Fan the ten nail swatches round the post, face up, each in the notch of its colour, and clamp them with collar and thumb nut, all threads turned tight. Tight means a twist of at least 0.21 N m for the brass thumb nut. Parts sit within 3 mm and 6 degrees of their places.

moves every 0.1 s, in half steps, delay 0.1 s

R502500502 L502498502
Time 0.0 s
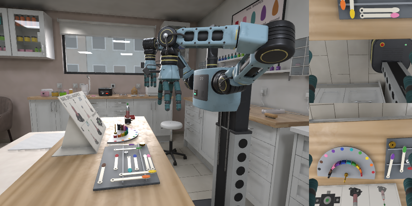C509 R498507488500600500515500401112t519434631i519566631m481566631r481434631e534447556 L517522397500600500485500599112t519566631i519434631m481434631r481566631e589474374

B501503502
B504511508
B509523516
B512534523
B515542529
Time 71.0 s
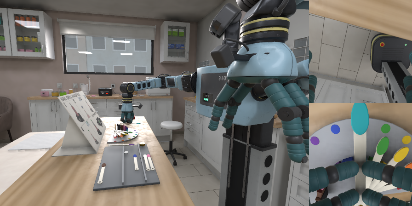C509 R464568496501600500491500400002t519491609i519509609m481509609r481491609e523503543 L543522316500600500458500591112t519566631i519434631m481434631r481566631e619475314

R463502503
R480502502
R492504501
R498506501
R500508500
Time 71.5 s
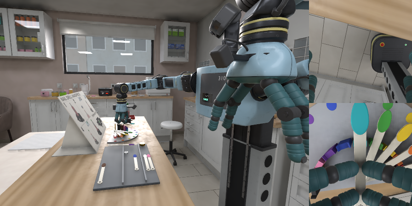C509 R456569497501600500491500400002t519491609i519509609m481509609r481491609e518505540 L543522316500600500458500591112t519566631i519434631m481434631r481566631e619475314

R502506499501500502500
hold
hold
R503498501
Rt500503498i500496497m500496497r500505496
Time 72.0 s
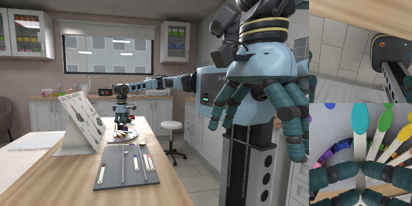C509 R456570497500600500491500400002t519491609i519509609m481509609r481491609e518505540 L543522316500600500458500591112t519566631i519434631m481434631r481566631e619475314

hold
R502500499
R503506501
R501512502
R501514502
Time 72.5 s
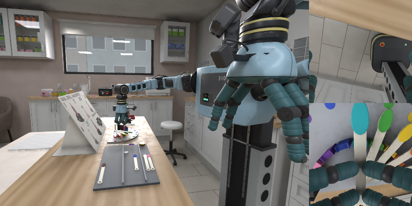C509 R456571497500600500491500400002t519491609i519509609m481509609r481491609e518505540 L543522316500600500458500591112t519566631i519434631m481434631r481566631e619475314

R500514500
R502510499
hold
hold
hold
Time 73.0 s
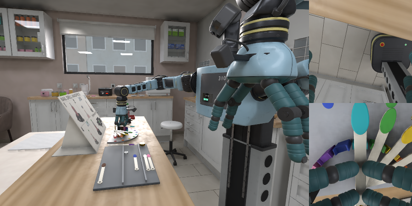C509 R456573497500600500491500400002t519491609i519509609m481509609r481491609e518505540 L543522316500600500458500591112t519566631i519434631m481434631r481566631e619475314

hold
hold
R503512501
R503526501
R503532501
R502530499t500502499i500497498m500496498r500503498
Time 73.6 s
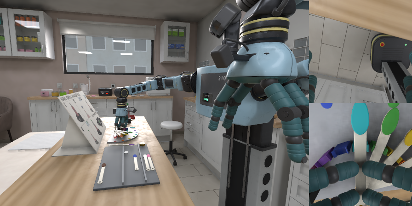C509 R456576497500600500491500400002t519491609i519509609m481509609r481491609e518505540 L543522316500600500458500591112t519566631i519434631m481434631r481566631e619475314

R502520499t500501499i500499499m500499499r500501499
Rt500499500i500501500m500501500r500499500
Rt500496500i500504500m500504500r500496500
Rt500495500i500505500m500505500r500495500
Rm500504500
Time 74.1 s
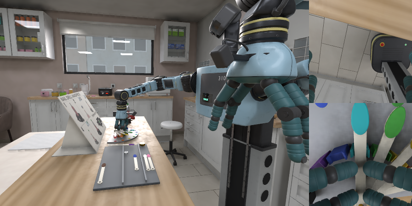C509 R456579497500600500491500400006t519489609i519511609m481511609r481489609e517506540 L543522316500600500458500591112t519566631i519434631m481434631r481566631e619475314

hold
hold
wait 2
R503474501
R502446499500498500500
R507422489500492500500
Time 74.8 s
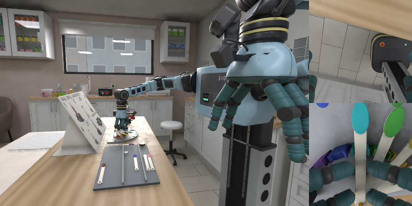C509 R456577497500600500491500400012t519486609i519514610m481514609r481486609e517506540 L543522316500600500458500591112t519566631i519434631m481434631r481566631e619475314

R512414473500484500500
R524432438500460500500
R537458404500436500500e469498481
R544480381499418498500e457502472
R549494371499410498500e447504460
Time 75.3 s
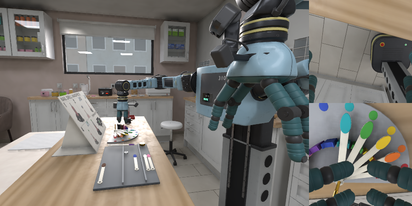C509 R460564486499600500515500401012t519486609i519514610m481514609r481486609e516505539 L543522316500600500458500591112t519566631i519434631m481434631r481566631e619475314

R551498364500408500500e440508450
R556502358500408500500
R555510358500410500500
R554518361497412499500
R552528366497412499500
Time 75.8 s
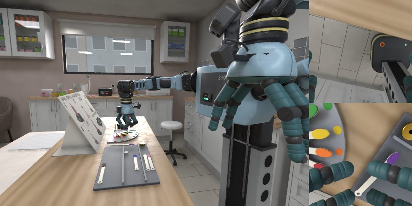C509 R471565456500600501575501434012t519486609i519514610m481514609r481486609e502507526 L543522316500600500458500591112t519566631i519434631m481434631r481566631e619474314

R551536370497410499500
R551542370498410501500e445520400
R551546370498410501500
R548542380498418501500
R542540394498428501500
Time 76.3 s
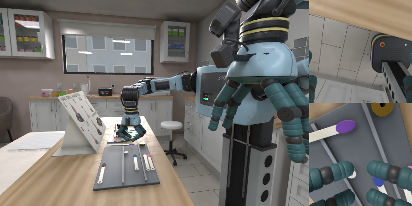C509 R480573432500600501599500484012t519486609i519514610m481514609r481486609e493511510 L543522316500600500458500591112t519566631i519434631m481434631r481566631e619474314

R533532418498444501500
R523522440498460501500
R514514466498476501500
hold
hold
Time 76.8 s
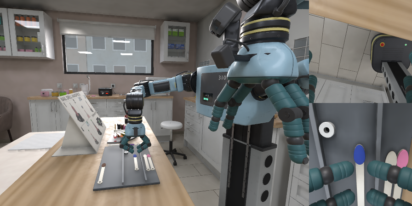C509 R485578418500600501599500517012t519486609i519514610m481514609r481486609e488514494 L543522316500600500458500591112t519566631i519434631m481434631r481566631e619474314

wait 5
R501498504
hold
hold
hold
R498506482499500504500
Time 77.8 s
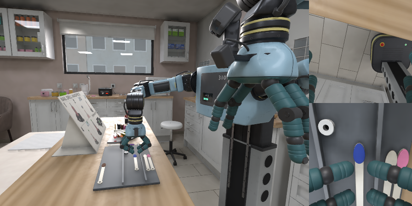C509 R485578418500600500598500518012t519486609i519514610m481514609r481486609e488515494 L543522316500600500458500591112t519566631i519434631m481434631r481566631e619474314

R494514460497500511500
R491520446497500516500
R491522444497500516500
R493520458498500513500
R496520474
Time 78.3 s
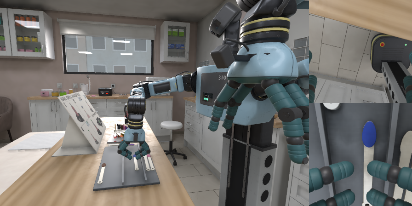C509 R483581410493600499598507518012t519486609i519514610m481514609r481486609e488516487 L543522316500600500458500591112t519566631i519434631m481434631r481566631e619474314

R498518488
R501518496
hold
hold
R501502502
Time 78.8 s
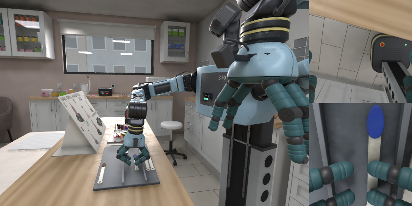C509 R483585407490600499598510518012t519486609i519514609m481514609r481486609e488518483 L543522316500600500458500591112t519566631i519434631m481434631r481566631e619474314

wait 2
R494502502
R487502500
R483502499
R480500498
R485500499i500500501
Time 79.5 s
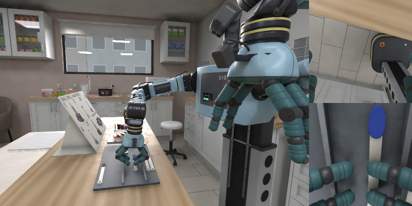C509 R481585407490600499598510518012t519486609i519514609m481514609r481486609e488518483 L543522316500600500458500591112t519566631i519434631m481434631r481566631e619474314

hold
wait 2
Rm500501501
hold
R501498504
R502488508
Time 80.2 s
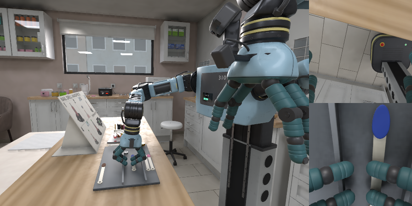C509 R480585406490600499598510518011t519486609i519514609m481514609r481486609e488518483 L543522316500600500458500591112t519566631i519434631m481434631r481566631e619474314

R503476516499500498500i500501500m500501501
R507468536501500491500
R511468553501500485500m500499500
R513474559503500484500
R511480553501500485500
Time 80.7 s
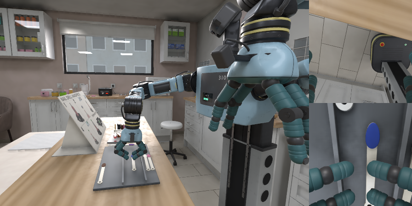C509 R481580413496600499598504518012t519486609i519514609m481514610r481486609e488516489 L543522316500600500458500591112t519566631i519434631m481434631r481566631e619475314

R507488536
hold
R502496508501500497500
hold
hold
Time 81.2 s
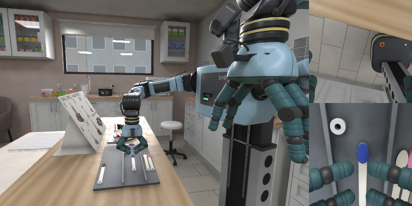C509 R482578417500600500598500518012t519486609i519514609m481514609r481486609e488515493 L543522316500600500458500591112t519566631i519434631m481434631r481566631e619474314

hold
R507506481e497498476
R512514458
R516518445
R515520443
R512522458
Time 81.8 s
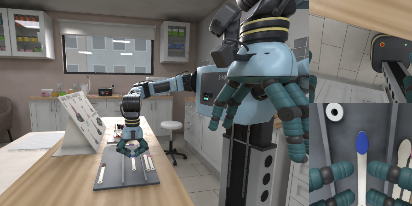C509 R483580412500600500598500518012t519486609i519514609m481514609r481486609e488516488 L543522316500600500458500591112t519566631i519434631m481434631r481566631e619474314

R507522475
R505524490
R503522497
hold
R501508502
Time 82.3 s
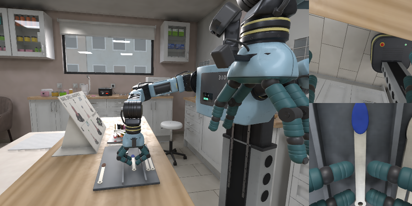C509 R484585406500600500598500518012t519486609i519514609m481514609r481486609e488518482 L543522316500600500458500591112t519566631i519434631m481434631r481566631e619474314

hold
Rt500505501i500495500m500495500r500505501
hold
Rt500505500i500495500m500495500r500505500
Rt500505500i500495500
